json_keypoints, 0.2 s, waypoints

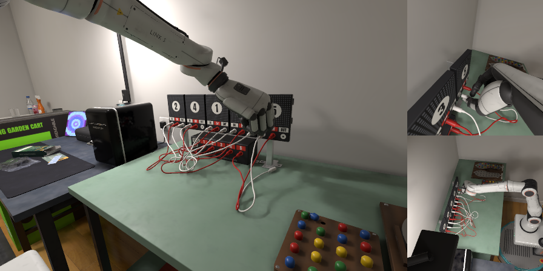R 715 -164 924, 42 0 -91, -1 -100 0, 0, tips 30 52 176, 29 75 172, 8 62 105, -14 57 94, -30 55 84. Base. Camera 131 -386 1097, 77 58 -28, 59 -81 -6
{"arm": {"points": [664.4, -164.4, 1032.9, 714.6, -154.3, 923.9, 714.5, -174.3, 923.9], "thumb": [29.8, 52.1, 175.7], "index": [29.4, 74.6, 171.7], "middle": [8.3, 61.8, 105.3], "ring": [-13.8, 57.5, 94.1], "little": [-30.1, 55.2, 84.4]}, "base": [0.0, 0.0, 0.000]}

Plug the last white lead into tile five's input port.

{"arm": {"points": [663.5, -161.6, 1029.0, 713.5, -152.7, 919.8, 713.2, -172.7, 919.9], "thumb": [29.3, 48.8, 177.3], "index": [29.4, 78.6, 174.8], "middle": [8.3, 61.8, 105.5], "ring": [-13.9, 56.9, 93.2], "little": [-29.8, 55.1, 84.4]}, "base": [-0.3, -0.1, 0.000]}
